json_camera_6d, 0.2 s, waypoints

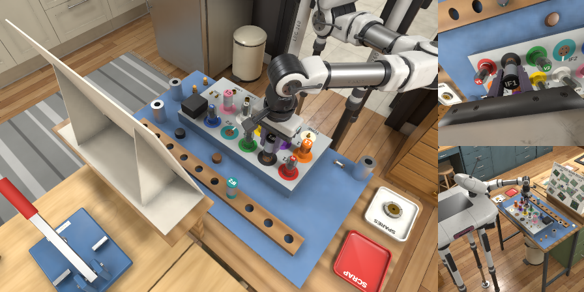R 132 -4 733, 0 59 81, -75 -53 39, 28. Base. Camera 1572, 0 -59 -80
{"arm": {"position": [0.132, -0.004, 0.733], "rotation": [-0.661, 0.605, -0.443, -0.750, -0.532, 0.393], "gripper": 0.028}, "base": [0.000, 0.000, 0.000]}

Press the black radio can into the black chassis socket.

{"arm": {"position": [0.133, -0.001, 0.737], "rotation": [-0.661, 0.605, -0.443, -0.750, -0.532, 0.393], "gripper": 0.000}, "base": [0.000, 0.000, 0.000]}
